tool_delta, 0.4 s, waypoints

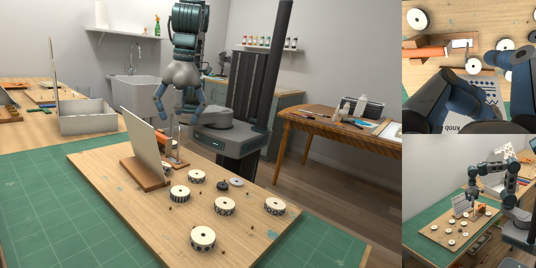R -46 193 655, -1 100 0, -5 0 -100, 0, tips 0 20 129, 43 0 157, 0 -19 97, -43 0 158. Base. Camera 374, 3 34 94, 100 -10 0

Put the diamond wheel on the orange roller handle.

R492527510495492535501t500508492i500500500m500496500r500500500 B500500500
